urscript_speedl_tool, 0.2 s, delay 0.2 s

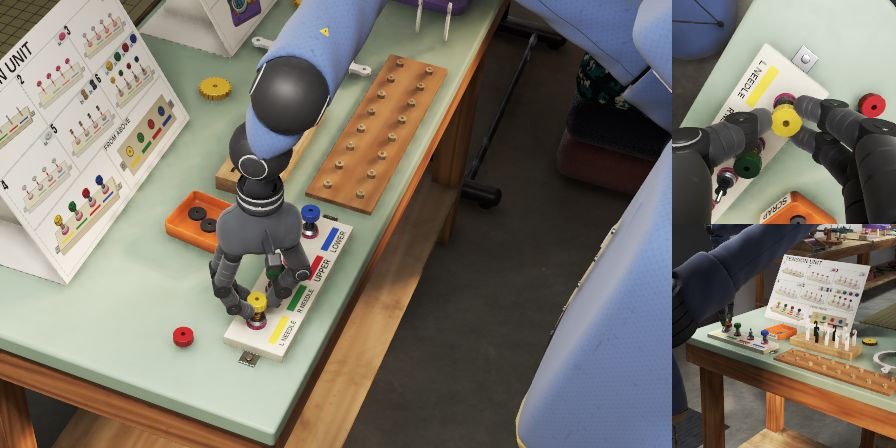R -41 1139 1040, 0 100 0, -98 0 -22, 16, tips 0 -21 176, 15 18 178, -15 17 178. Base. Camera 2071, 4 69 72, 100 -6 0

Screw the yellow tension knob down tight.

speedl(in_tool([0.001, 0.000, -0.005, -0.02, -0.01, -0.73]), a=5)
rq_move(212)
set_thumb([0.000, -0.017, 0.001])
set_index([0.000, 0.016, 0.001])
set_middle([0.000, 0.016, 0.001])
set_base([0.000, 0.000, 0.00])
